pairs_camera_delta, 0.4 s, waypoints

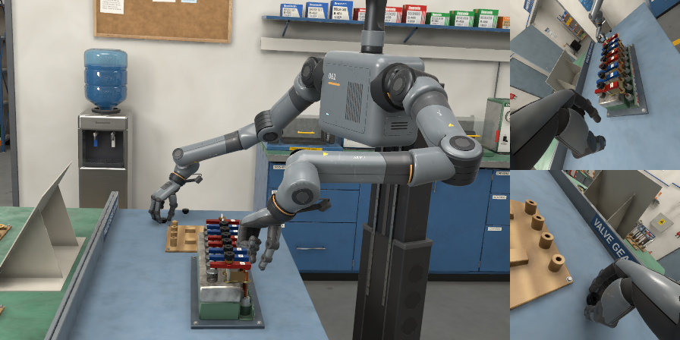R -333 176 2226, -5 97 23, -81 10 -58, 23, tips 16 27 123, 25 66 125, 6 66 125, -13 40 67. L 3 199 1345, -18 98 11, 66 21 -73, 13, tips 16 -26 123, 25 -67 125, 6 -43 74, -13 -40 67. Base. Camera 719, 5 -97 -23

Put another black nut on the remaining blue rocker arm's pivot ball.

R: position x=+0 y=+0 z=+0 grip=-18 thumb thumb_x=+1 thumb_y=+3 thumb_z=+0 index index_x=+0 index_y=-3 index_z=+0 middle middle_x=+0 middle_y=-3 middle_z=+0 ring ring_x=+0 ring_y=+0 ring_z=+0 | L: position x=+0 y=+0 z=+0 grip=+1 thumb thumb_x=+0 thumb_y=+0 thumb_z=+0 index index_x=+0 index_y=+0 index_z=+0 middle middle_x=+0 middle_y=+0 middle_z=+0 ring ring_x=+0 ring_y=+0 ring_z=+0 | base forward=+0 left=+0 turn_left=+0.0
